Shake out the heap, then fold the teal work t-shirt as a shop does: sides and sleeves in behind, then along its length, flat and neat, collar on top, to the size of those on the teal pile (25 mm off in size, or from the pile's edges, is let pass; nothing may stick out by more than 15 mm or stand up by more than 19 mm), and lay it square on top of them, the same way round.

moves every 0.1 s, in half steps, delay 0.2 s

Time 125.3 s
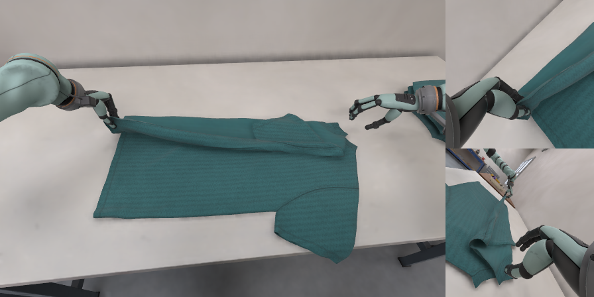C551 R589594353466593514416463539040t512513604i518565605m503565605e604584275 L426600350517598491491492401000t513470606i519458605m504461605e379554266 E495538

R482468529497528488500
R483474525497528490500
R481484521497528490500
R479492521494528492500
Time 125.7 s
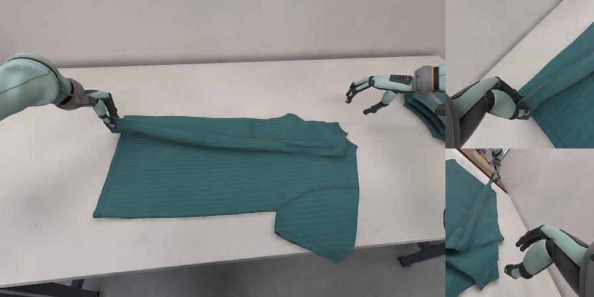C551 R587588359476596516422471555040t512513604i518565605m503565605e603582277 L426600350517598490491492401000t513470606i519458605m504461605e379554266 E495538

R475496519492528494500
R469498516492528496500
R465498516494528496500
R461500516494528494500
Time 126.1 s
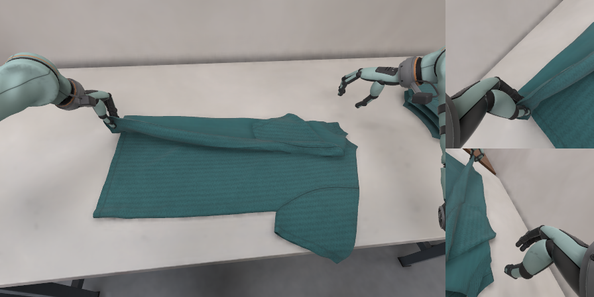C551 R582588365485598514436480574040t512513604i518565605m503565605e601582279 L426600350517598490491492401000t513470606i519458605m504461605e379554266 E495538

R457502516492528494500
R453504514492528496500
R449506513492528496500e465502522
R447510511490528493500e459504524
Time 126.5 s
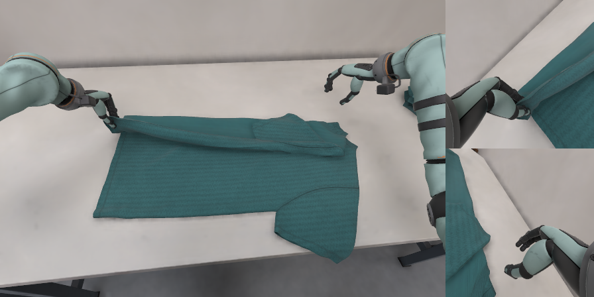C551 R573589370492599510453487587040t512513604i518565605m503565605e597582282 L426600350517598491491492401000t513470606i519458605m504461605e379554266 E495538

R443512511492528494500
R441516511492528496500
R443518509492526496500
R452516505494522496500
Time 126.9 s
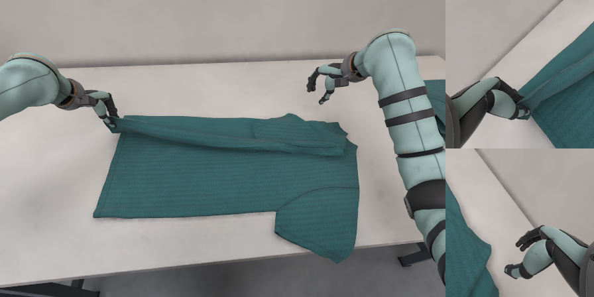C551 R561592373497600504473496596040t512513604i518565605m503565605e589583287 L426600350517598490491492401000t513470606i519458605m504461605e379554266 E495538

R464512502496516496500
R482506499
hold
hold
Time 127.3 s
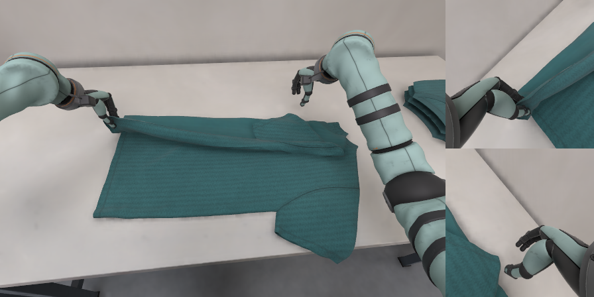C551 R553596375500600500485500599040t512513604i518565605m503565605e583583290 L427600350517598491491492401000t513470606i519458605m504461605e380554266 E495538

hold
hold
R498520502
R496542506
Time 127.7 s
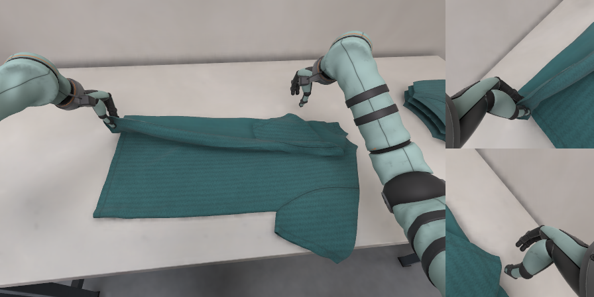C551 R553596375500600501485500599040t512513604i518565605m503565605e583583290 L426599350517598491491492401000t513470606i519458605m504461605e379554266 E495538

R496550506498502502500
R496546504
R496526502
hold
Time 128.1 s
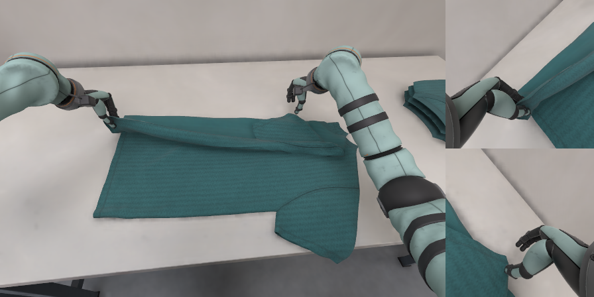C551 R552605376500600499486501599040t512513604i518565605m503565605e582586289 L426600350517598490491492401000t513470606i519458605m504461605e379554266 E495538

hold
hold
R502498496
R500502498
R500504498
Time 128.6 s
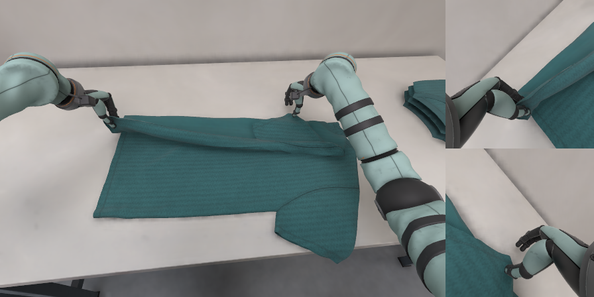C551 R552608377500600499486500599040t512513604i518565605m503565605e581587288 L426599350517598491491492401000t513470606i519458605m504461605e379554266 E495538

R500504496
R500506496
R500506498
R500506498
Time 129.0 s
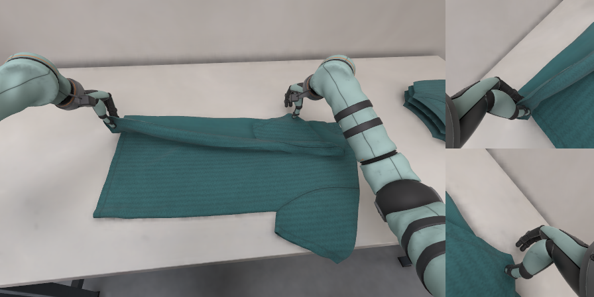C551 R552609376500600499486500599040t512513604i518565605m503565605e581588288 L426600350517598490491492401000t513470606i519458605m504461605e379554266 E495538

R500504498
R502504498
R502506496
R500506496
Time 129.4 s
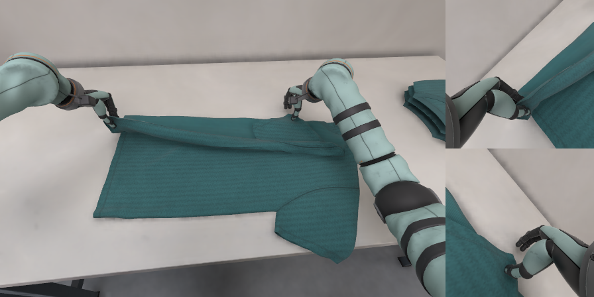C551 R552611376500600499486500599040t512513604i518565605m503565605e581588287 L426600350517598491491492401000t513470606i519458605m504461605e379554266 E495538

R500506498
R500506498
R500506496
R500508498
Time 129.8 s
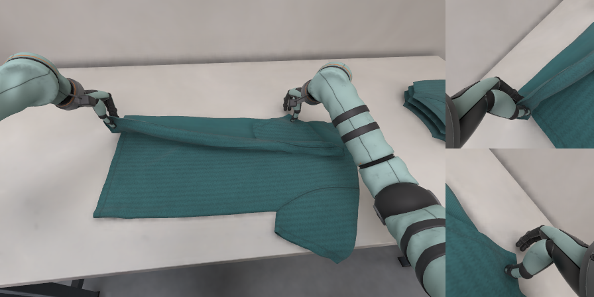C551 R552613377499600500486500599040t512513604i518565605m503565605e581589287 L426599350517598491491492401000t513470606i519458605m504461605e379554266 E495538

R502512498
R502498498t501500501
hold
hold
